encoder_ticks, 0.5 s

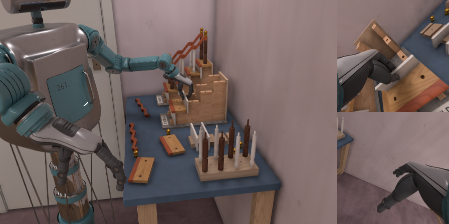R joints 63 57 -26 76 71 -82 -11, 548 -459 1257, 5 2 -100, 96 26 6, 96, tips 15 -12 123, 21 106 124, 4 106 125. L joints -16 50 22 103 38 -65 26, 374 554 1012, -2 0 -100, -89 -45 1, 3, tips 15 -37 125, 21 -55 125, 3 -55 125. Torso joints 472. Base. Camera 863 -806 1597, -36 83 -42, 92 38 -4
2761,2699,1756,2913,2852,1111,1923,96,15,-12,123,21,106,124,4,106,125,1869,2620,2299,3219,2476,1314,2341,3,15,-37,125,21,-55,125,3,-55,125,472,0,0,2048

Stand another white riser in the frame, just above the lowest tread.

2761,2699,1756,2913,2852,1111,1923,96,15,-12,123,21,106,124,4,106,125,1873,2607,2283,3201,2462,1337,2337,0,15,-41,123,21,-53,124,3,-53,124,472,0,0,2048
